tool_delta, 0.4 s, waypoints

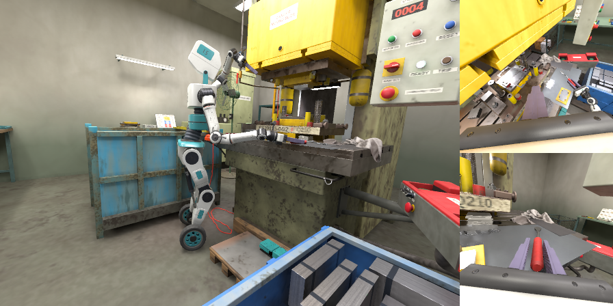R 460 98 1227, 99 14 6, 6 0 -100, 34. L 194 -410 1634, 76 62 -19, -24 0 -97, 0. Base. Camera 890, 1 16 99, 100 -4 0

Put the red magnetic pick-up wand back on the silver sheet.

R499500500500500500466 L500500500 B500500500
